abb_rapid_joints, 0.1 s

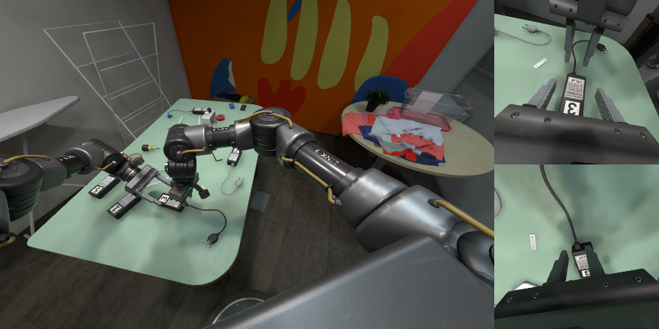R joints 85 -5 -95 77 -72 -10 117, 530 86 63, 14 19 -97, -81 59 0, 32. L joints 88 17 -131 49 -38 79 -161, 574 160 71, -48 -66 -58, -81 59 0, 74. Torso joints 764. Base. Head -19 46. Camera 126 -26 611, 66 -22 -72, -32 -95 0
T_ROB_R: MoveAbsJ [85.4,-5.0,-95.4,77.3,-71.9,-9.8,117.2], vmax, fine, tool0;
T_ROB_R: g_MoveTo 32.3;
T_ROB_L: MoveAbsJ [88.1,16.9,-131.1,48.7,-38.0,78.8,-160.8], vmax, fine, tool0;
T_ROB_L: g_MoveTo 74.0;
Set_torso [763.9];
Set_base [0.0,0.0,0.0];
Set_head [-18.7,45.9];

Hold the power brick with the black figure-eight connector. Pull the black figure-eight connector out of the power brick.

T_ROB_R: MoveAbsJ [83.3,-5.8,-97.0,74.6,-69.6,-10.8,115.0], vmax, fine, tool0;
T_ROB_L: MoveAbsJ [85.8,16.6,-130.8,48.8,-35.2,76.9,-159.2], vmax, fine, tool0;
Set_torso [765.7];
